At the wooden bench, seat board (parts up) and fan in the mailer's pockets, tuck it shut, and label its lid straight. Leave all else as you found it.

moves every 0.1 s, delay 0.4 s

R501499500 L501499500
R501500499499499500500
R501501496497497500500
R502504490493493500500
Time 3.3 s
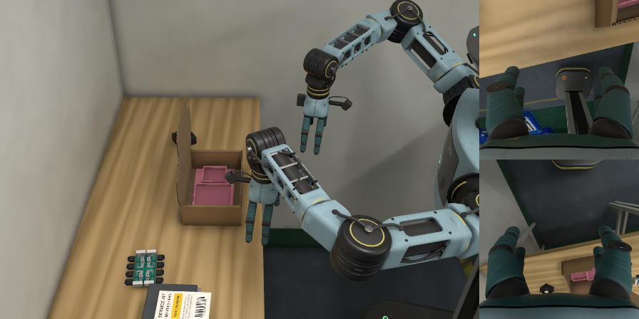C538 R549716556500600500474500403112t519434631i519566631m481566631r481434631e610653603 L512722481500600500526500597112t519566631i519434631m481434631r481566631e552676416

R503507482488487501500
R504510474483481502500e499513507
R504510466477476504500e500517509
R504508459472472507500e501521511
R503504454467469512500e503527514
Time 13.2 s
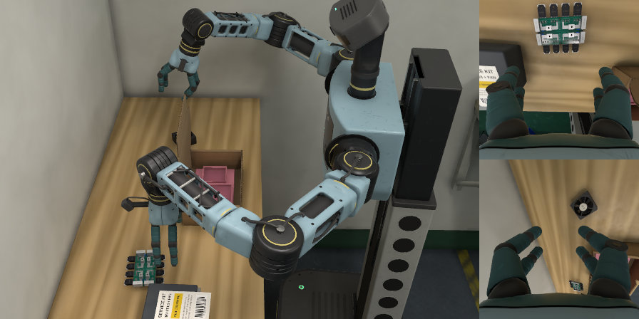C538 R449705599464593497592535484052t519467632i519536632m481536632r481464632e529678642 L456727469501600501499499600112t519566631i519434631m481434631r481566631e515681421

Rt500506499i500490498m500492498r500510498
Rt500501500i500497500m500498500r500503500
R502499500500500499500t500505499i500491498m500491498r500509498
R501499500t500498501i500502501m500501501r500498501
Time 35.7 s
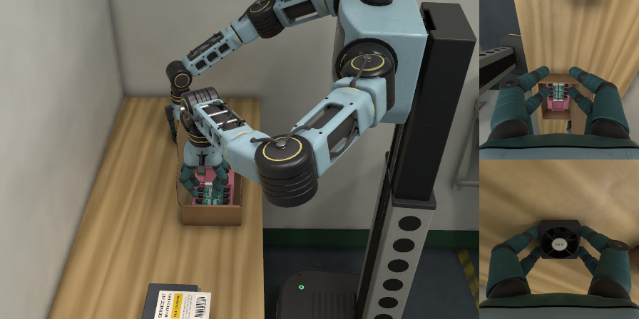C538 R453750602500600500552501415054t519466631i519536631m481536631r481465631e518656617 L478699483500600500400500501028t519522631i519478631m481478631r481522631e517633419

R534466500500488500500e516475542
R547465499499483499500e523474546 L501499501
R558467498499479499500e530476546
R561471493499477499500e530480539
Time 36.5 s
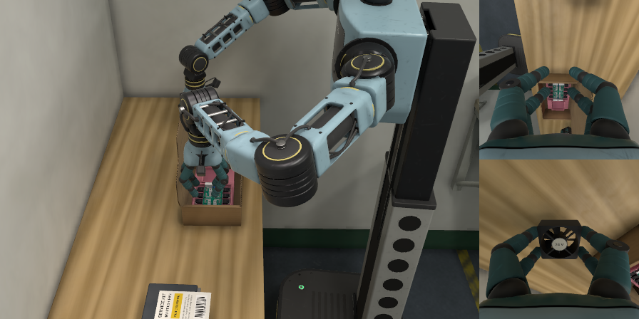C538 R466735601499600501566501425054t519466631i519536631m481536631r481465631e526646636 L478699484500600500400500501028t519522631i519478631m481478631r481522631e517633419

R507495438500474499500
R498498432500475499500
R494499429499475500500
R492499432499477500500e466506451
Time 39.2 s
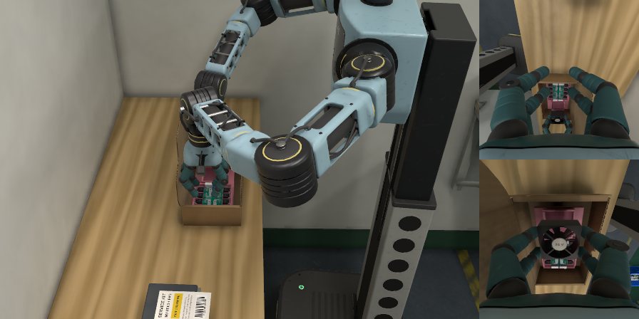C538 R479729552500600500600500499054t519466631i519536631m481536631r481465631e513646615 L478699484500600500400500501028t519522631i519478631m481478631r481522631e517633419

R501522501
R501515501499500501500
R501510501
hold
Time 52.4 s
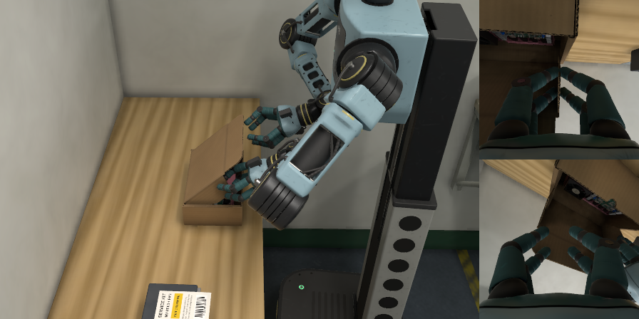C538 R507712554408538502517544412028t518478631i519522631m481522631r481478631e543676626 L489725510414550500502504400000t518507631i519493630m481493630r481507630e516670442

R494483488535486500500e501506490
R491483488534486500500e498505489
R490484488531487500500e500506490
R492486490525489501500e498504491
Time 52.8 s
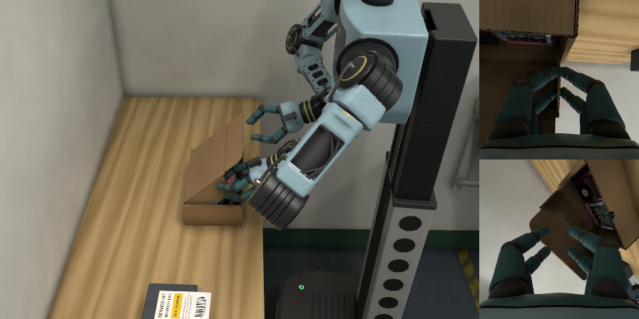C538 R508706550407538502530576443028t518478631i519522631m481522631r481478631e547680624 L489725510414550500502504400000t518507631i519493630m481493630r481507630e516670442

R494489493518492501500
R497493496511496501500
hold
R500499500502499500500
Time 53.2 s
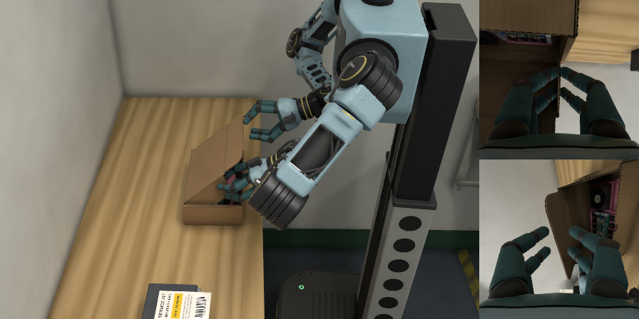C538 R506701547408538502537590476028t518478631i519522631m481522631r481478631e547682621 L489725510414550500502504400000t518507631i519493630m481493630r481507630e516670442

R501500500
R501500500
hold
R500501499t500504500i500496500m500495500r500505500
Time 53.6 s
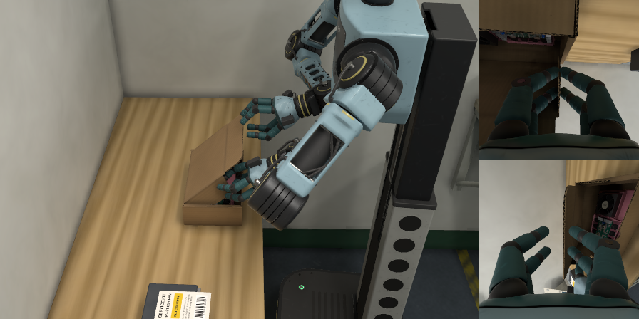C538 R503698544407537502537593498028t518478631i519522631m481522631r481478631e546682619 L489725510414550500502504400000t518507631i519493630m481493630r481507630e516670442

R498503498
R494507497t500504500i500496500m500495500r500505500
R491511495t500504500i500496500m500495500r500505500
R489512494t500504500i500496500m500495500r500505500
R491511494t500504500i500496500m500495500r500505500
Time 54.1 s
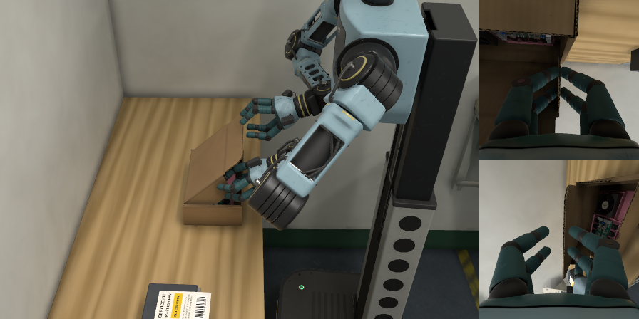C538 R503698544407538501538593499026t518479631i519522631m481521631r481479631e546682619 L489725510414550500502504400000t518507631i519493630m481493630r481507630e516670442

R494508496t500504500i500496500m500495500r500505500
R497505497t500504500i500496500m500495500r500505500
R499502499t500504500i500496500m500495500r500505500
Rt500504500i500496500m500499500r500505500
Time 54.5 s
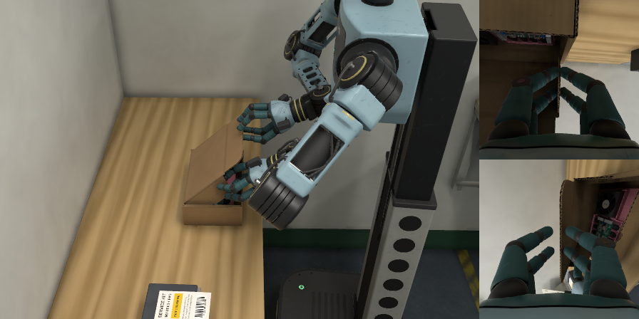C538 R500701543407537501537593499016t518484631i519516631m481515631r481485631e545682618 L489725510414550500502503400000t518507631i519493630m481493630r481507630e516670442

Rt500504501i500496501r500505500
Rt500505500i500496500r500500499
Rt500501500i500499500m500498499r500503499
Rt500511494i500483491m500480491r500519490
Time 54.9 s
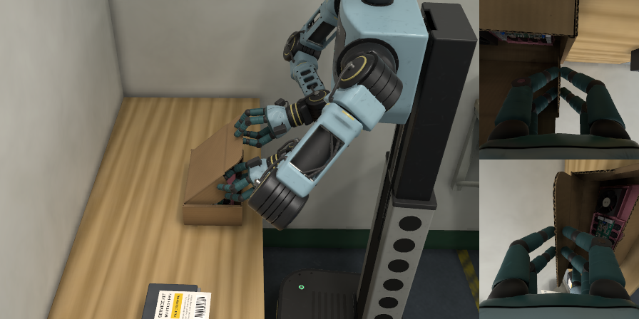C538 R498703542407538501538593499007t518489631i519512631m481510631r481491631e545683617 L489725510414550500502504400000t518507631i519493630m481493630r481507630e516670442

Rt500521486i500468478m500466478r500534477
Rt500527480i500460467m500459466r500541465
Ri500462469m500460467
Rt500526482m500461468
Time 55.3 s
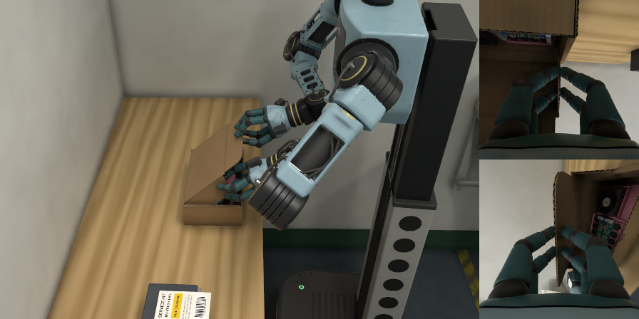C538 R498703542407538501538593499001t518492632i519510632m481510631r481492631e545682617 L489725510414550500502504400000t518507631i519493630m481493630r481507630e516670442

Lt500492497i500510496m500512494r500490495
Lt500497499i500503499m500504498r500496499
L502501500t500501500i500499500m500499500r500501500
L505499500t500503500i500497500m500497500r500503500
L509497500501500501500t500505500i500495500m500495500r500505500
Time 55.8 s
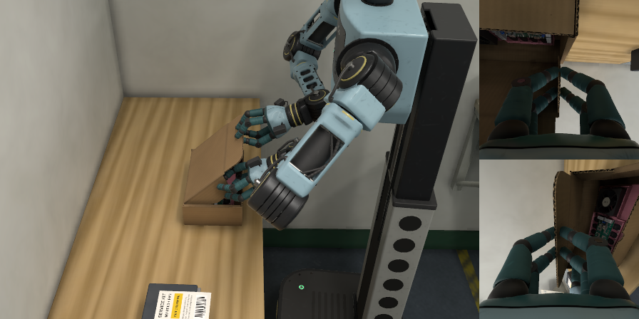C538 R498704542408538501538592499000t518494630i519507630m481507630r481494631e545682617 L489725510414550500502504400000t518507631i519493630m481493630r481507630e516670442

L516492499t500517500i500483500m500483500r500518500
L521489494t500531498i500473500m500473500r500528500
L520489481t500526499i500476500e505493485
L515491466t500513500e507483473
R502500500500501501500 L506494453499500499500t500502501
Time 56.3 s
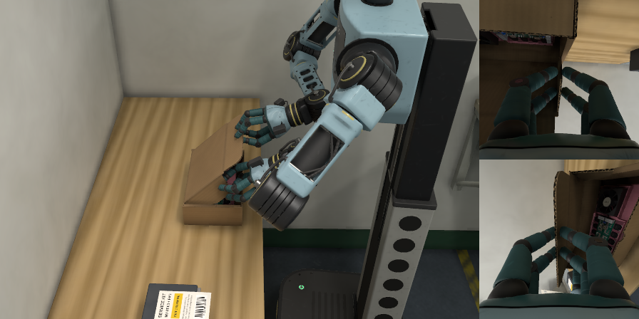C538 R498703542408538501538593499000t518494630i519507630m481507630r481494631e545682617 L490725510413550500502504400008t518513631i519489631m481488631r481511631e517670442

R502500500500501502500 L497496447499500496500t500498501r500503500
R503502500500500505500 L485493455499500489500i500498500
R504503500500500508500 L475489467498501482500
R504505500500500510500 L466485481498501475500
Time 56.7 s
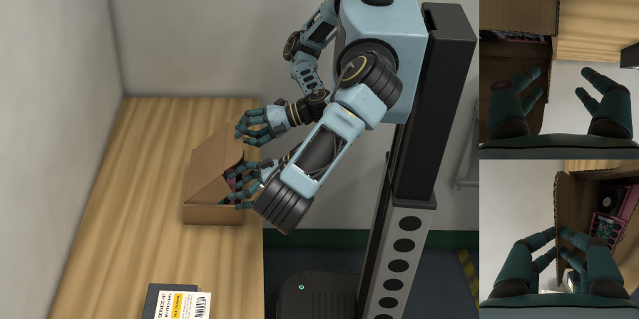C538 R498703542407538501538593499000t518494630i519507630m481507630r481494631e545682617 L496721503413550501502505400059t518540631i519464631m481464631r481536631e518669437

R505506501500500512500 L461483491498502471500
R505506501501500513500 L458482500499502470500
R505506501501500513500 L457484508500502470500e479468504
R504506501500500513500 L456490522501502472500
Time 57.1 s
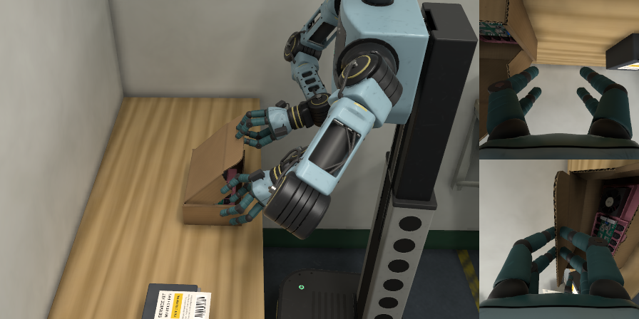C538 R499704542405533502533595499000t518494630i519507630m481507630r481494631e545683617 L490720489421561500501502400059t518538631i519462631m481463631r481538631e523655423

R504506501500500513500 L455497536501501474500
R503506501500500513500 L455503547501500476500
R503506501500500512500 L456507553501500477500
R503505501500500512500 L459509556501500478500
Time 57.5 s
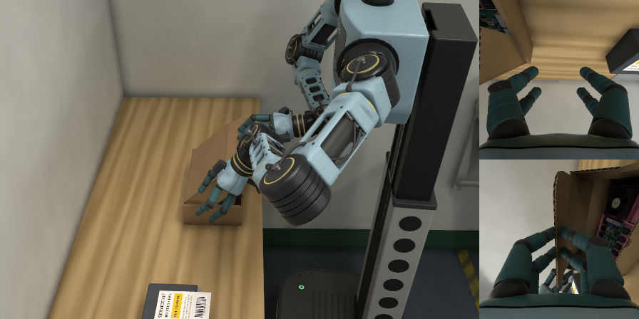C538 R500705542402521502521598500000t518494630i519507629m481507630r481494631e546684616 L479716488442581500500499400060t518538631i519462631m481463631r481538631e521643419

R503505501500500512500 L463511558501500480500
R503505501500500512500e507506494 L471514561501500483500
R503505501500500512500e510506494 L480517563501500487500
R503504500500500511500i500464471m500462469r500540464e511506495 L489521562500500491500
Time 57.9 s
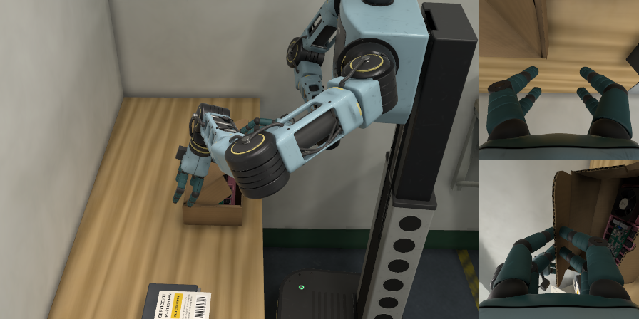C538 R501707542400506502506600500000t518494630i519507629m481507630r481494631e547685614 L462717503470595500499500400060t518538631i519462631m481463631r481538631e506641432

R503504500500500510500e510506495 L495525557500500493500
R503504500500500509500e509506495 L499529544
R503504500500500509500e509505495 L502532529500500498500
R502505500500500509500 L504532514
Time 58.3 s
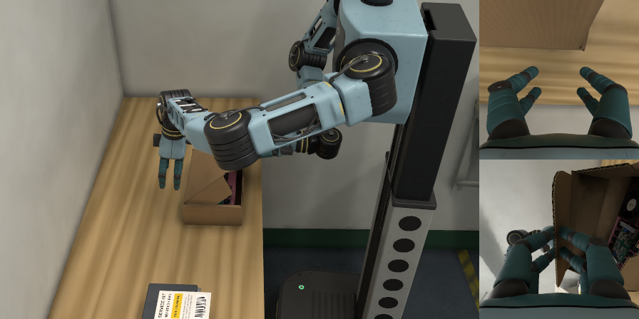C538 R502709542400493502493600500000t518494630i519507629m481507630r481494631e549686612 L453722523489599500499500400060t518538631i519462631m481463631r481538631e495645456

R502506500500500508500 L506531505
R501509500500500507500 L506524500
R500513500500500506500 L505516499
R496519500 L504509499
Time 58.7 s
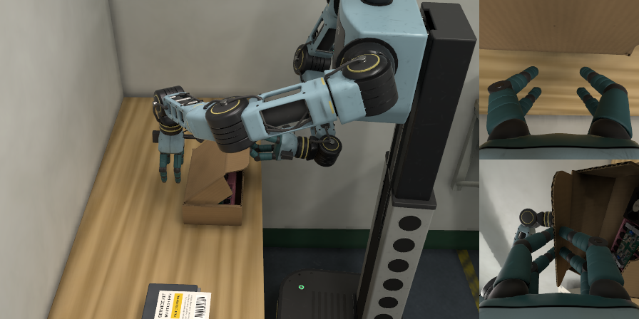C538 R502710542401484502484599500000t518494630i519507629m481507630r481494631e552688610 L452731537495600500499500400060t518538631i519462631m481463631r481538631e495650476

R492523500 L502504499
R487525500
R483524500
R482519500
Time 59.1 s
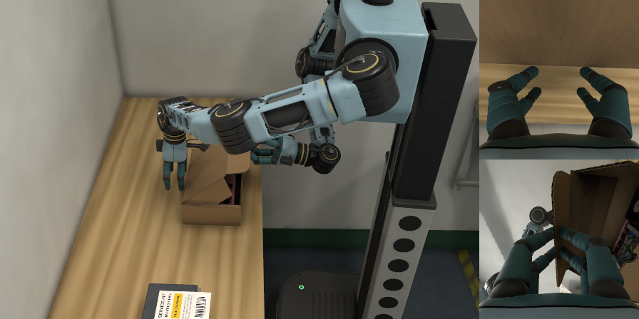C538 R503713542403476502476597500000t518494630i519506629m481507630r481494631e553689608 L453739538494600500499500400060t518538631i519462631m481463631r481538631e497655480

R485514500t500523485i500462469m500460467r500538468 Lt501500499
R490508500t500522486i500460467m500459465r500536469
hold
hold
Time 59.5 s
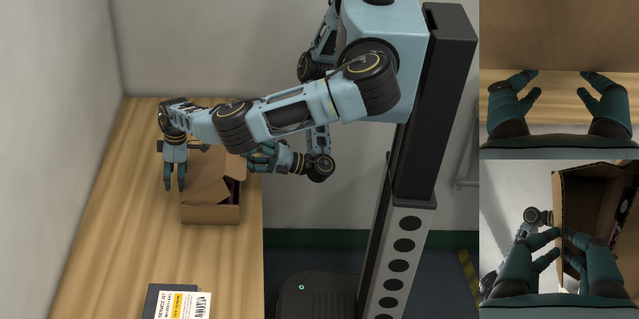C538 R500720542403474502474597500000t518496628i519508630m481508631r481496629e554690604 L453739538494600500498500400060t518538631i519462631m481463631r481538631e497655480

hold
Lt502501500
hold
Rt500490503i500493495m500491494r500500501
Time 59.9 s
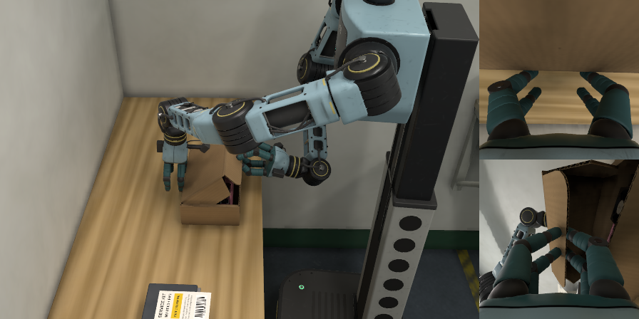C538 R498722542404473502473596500000t518496628i519509631m481509632r481497629e553691601 L453739538494600500498500400060t518538631i519462631m481463631r481538631e497655480

Rt500479504i500512502m500512502r500492505 Lt501501501
Rt500472506i500515503m500515503r500492504
Rt500467504i500518504m500518504r500496503
Rt500467500i500515502m500515502r500503500
Rt500467496i500513500m500513500r500510498
Rt500473494i500511499m500511499r500511497
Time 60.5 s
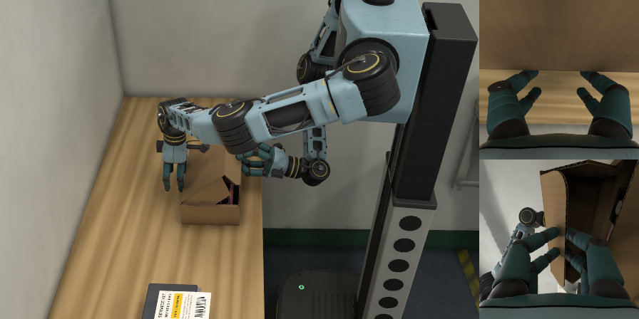C538 R497723542404474501474596500005t518488630i519510631m481510631r481492630e553691601 L453739538494600500498500400060t519538631i519462631m481463631r481538631e497655480

Ri500511499m500511499 Lt500499500
Ri500511498m500511498
Ri500511497m500511497
Ri500508498m500508498
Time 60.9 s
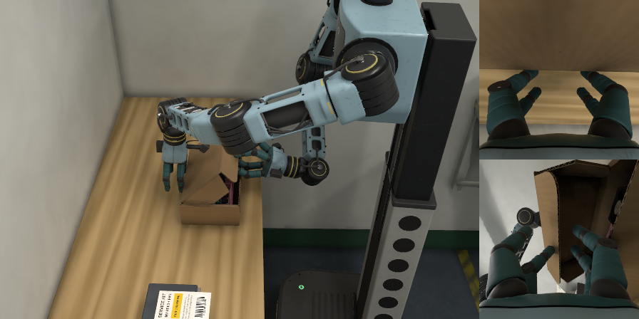C538 R496723542403475502475597500059t518452633i519527634m481528635r481485634e553691602 L453739538494600500498500400061t519539631i519462631m481463631r481538631e497655480

Ri500507498
Ri500511498
Ri500515497 Lt500500499
R500502500501500499500i500518497
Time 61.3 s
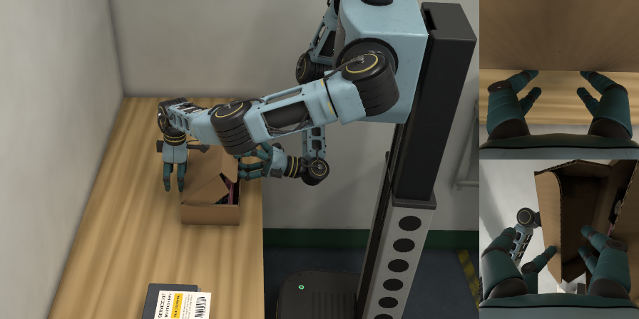C538 R496723542403475502475597500094t518431628i519541632m481542633r481488633e553691602 L453739538494600500498500400060t519538631i519462631m481463631r481538631e497655480

R499502500501500494500i500518497
R499501500500500488500i500518497
R498500500500500480500
R498499500500500473500
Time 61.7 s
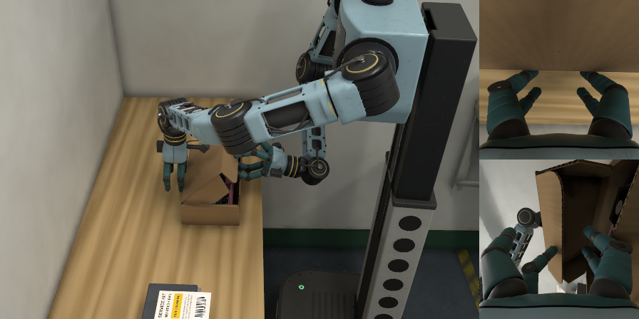C538 R496722542403475502475597500097t518431628i519544631m481546632r481490633e553691602 L453739538494600500498500400060t518538631i519462631m481463631r481538631e497655480

R497498500500500469500e498492525
R497498500500500467500i500494500 Lt501499501
R496499500499500466500i500487501
R495500500499500466500i500483501
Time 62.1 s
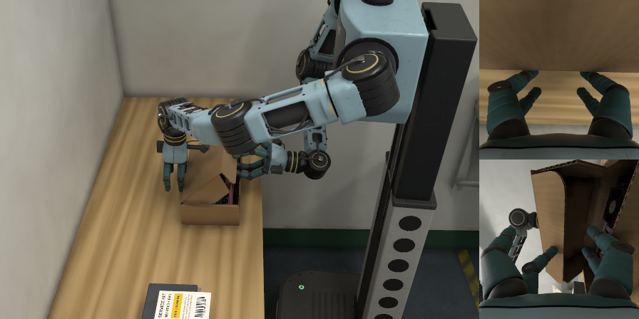C538 R496723542401489502489599500103t518430628i519550631m481547632r481490633e553690605 L453739538494600500498500400060t518538630i519462631m481463631r481538631e497655480

R495502499500500467500i500489501
R497504499500500469500
R499503498500500478500
hold
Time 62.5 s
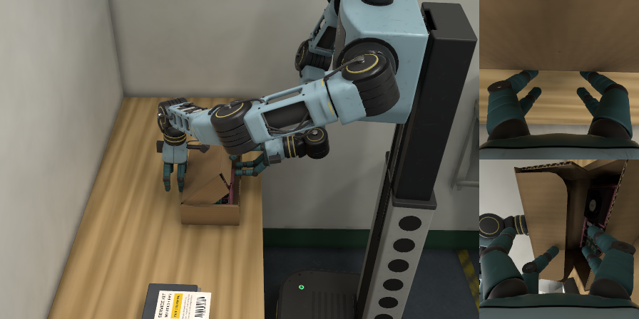C538 R495723542402521502521598500102t518430628i519549631m481547632r481492632e553687613 L453739538494600500498500400060t519538631i519462631m481463631r481538631e497655480

Rt500503502
Rt500506503
Rt500509504
R501500500500500500500t500511504 L501499500500500500500
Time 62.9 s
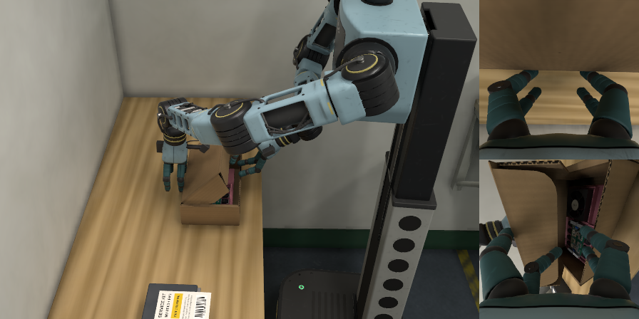C538 R494725542416554502554584499093t518428627i519538632m481547632r481498630e552686616 L453739538494600500498500400060t519538631i519462631m481463631r481538631e497655480

Rt500512504 Lt500500499
Rt499511504
hold
L501500499
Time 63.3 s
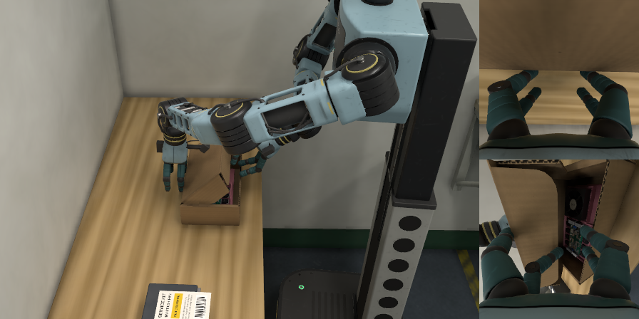C538 R494725542417555502555583499092t518430628i519538632m481547632r481500629e552686616 L453739538494600500498500400060t519538631i519462631m481463631r481538631e497655480

hold
hold
R498501499
R497502499499499497500 Lt500500501
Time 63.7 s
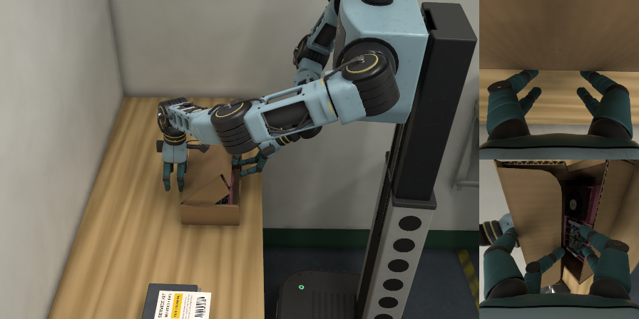C538 R494725542417555502555583499086t518435630i519538632m481547632r481502628e552686616 L453739538494600500498500400060t519538631i519462631m481463631r481538631e497655480

R498506499499499494500
R501511499499499490500
R505517499500500489500
R507520499500500490500
R508521499500500491500t501492497
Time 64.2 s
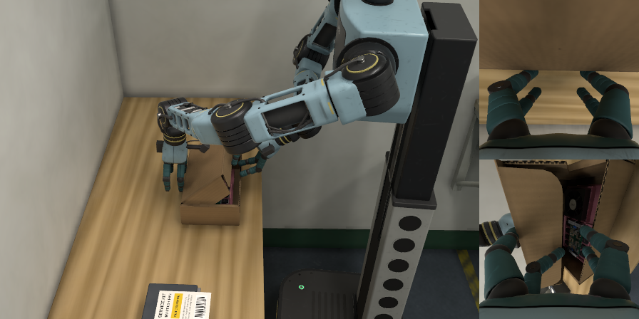C538 R494725542417556502556583499086t518436630i519538632m481547632r481502628e552686616 L453739538494600500498500400060t519538631i519462631m481463631r481538631e497655480

R508521499500500490500t502485493i500508500r500497501
R507517499499500485500t502481490i500514501r500501499
R507512499499500478500r500503499
R509508499499500473500t501496498r500502499
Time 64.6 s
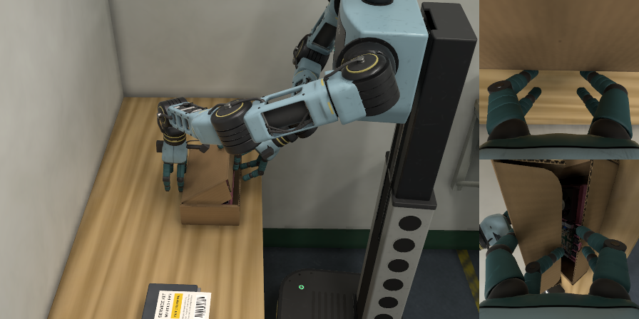C538 R496730542424565502565576499075t518438631i519530631m481547632r481501629e552686616 L453739538494600500498500400060t518538631i519462631m481463631r481538631e497655480

R512506499499500471500t499510506i500526505
R515508499499500474500t498523511i500528505r500498501 Lt501499499
R515509499499500480500t498519509
R514513499499499486500t498523509
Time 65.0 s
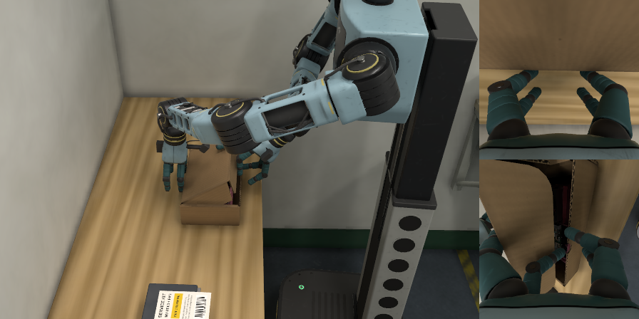C538 R498734542436577502577564499081t520418621i519515626m481547632r481503627e551686615 L453739538494600500498500400060t518538631i519462631m481463631r481538631e497655480

R511517499t499519506
R508518500t499513504
R505518500500500498500t501503500 Lt500501500
R504515500t502496498 Lt499501501
